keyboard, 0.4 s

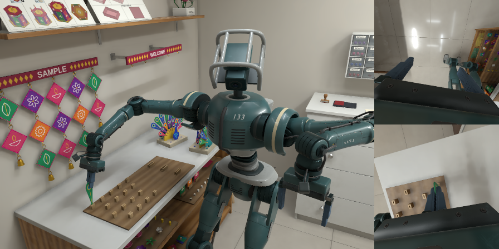R -463 741 1147, -16 94 -29, -87 0 49, 1. L 306 551 685, 0 100 0, -77 0 63, 110. Base. Camera 1632, -1 37 93, 100 3 0

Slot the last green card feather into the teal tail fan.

R> d10 r38 w35 i3 e1 l2 x1
